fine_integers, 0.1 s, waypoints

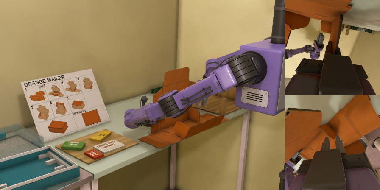R 509 -159 926, 25 11 -96, -55 -80 -23, 23. L 583 64 898, -1 -99 -17, 100 -1 1, 6. Base. Camera -596 1466 1554, 65 -70 -29, -73 -69 1
50857,-15931,92642,-28060,8902,-3138,2254,58333,6398,89776,13490,13179,-11189,642,0,0,0

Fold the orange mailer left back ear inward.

51301,-15237,92642,-30629,3459,-2481,4494,58446,6343,89590,13514,13242,-11215,0,-37,0,0
